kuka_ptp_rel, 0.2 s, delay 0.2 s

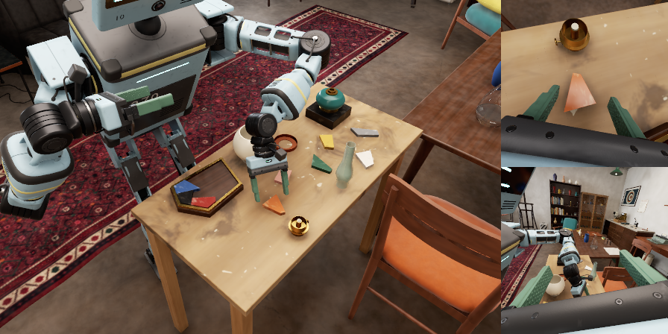R joints 90 40 -14 104 -56 73 -44, 470 -167 1259, 4 100 -7, 94 -2 34, 110. L joints 119 36 -110 114 -128 59 73, 535 108 831, 47 -18 -86, -34 -94 1, 80. Torso joints 387. Base. Camera 1126 -442 1725, -56 45 -70, 62 78 0

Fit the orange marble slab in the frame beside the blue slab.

L: PTP_REL {A1 -1.77, A2 -0.25, A3 -0.31, A4 -0.88, A5 -1.91, A6 -0.65, A7 0.42}
